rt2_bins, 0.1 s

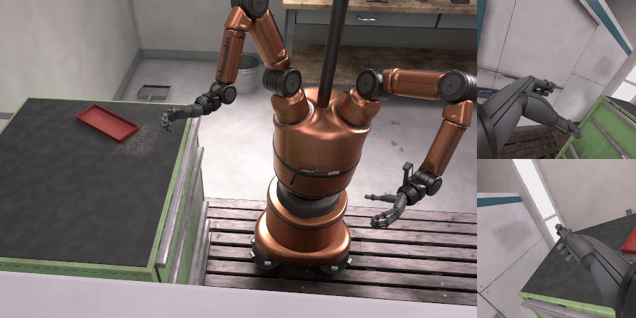R 393 -489 702, 98 -6 -20, -5 -99 9, 0, tips 54 81 67, 20 70 90, 4 74 95, -11 68 90. L 529 103 544, 3 -98 -19, -99 -1 -10, 81, tips 13 10 103, 18 -89 104, 3 -89 105, -11 -90 102. Camera 1302 -229 1488, -71 -6 -70, -8 100 0

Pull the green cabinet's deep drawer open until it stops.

0 128 128 128 128 128 128 255 128 128 128 128 128 128 128 128 128 128 128 128 128 128 128 128 128 128 0 128 128 128 128 128 128 128 128 128 128 128 128
